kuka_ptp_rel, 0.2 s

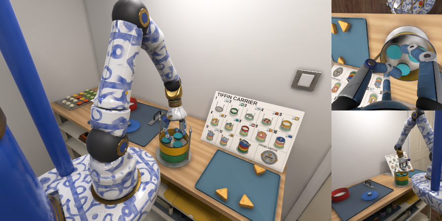R joints -26 21 -7 124 -17 45 -45, 393 55 157, -6 -29 -96, 20 93 -29, 54, tips 0 23 110, 36 20 147, -36 20 147. Torso joints 580. Base. Camera -42 -384 648, 55 68 -50, 78 -63 0

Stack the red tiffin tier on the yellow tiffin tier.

PTP_REL {A1 0.12, A2 -1.77, A3 0.15, A4 -0.38, A5 0.26, A6 2.08, A7 -0.64}
GRIP(30.9)
SET_thumb({thumb_x 0.0, thumb_y -48.4, thumb_z 34.4})
SET_index({index_x -7.0, index_y -4.1, index_z -0.4})
SET_middle({middle_x 6.7, middle_y -3.9, middle_z -0.4})
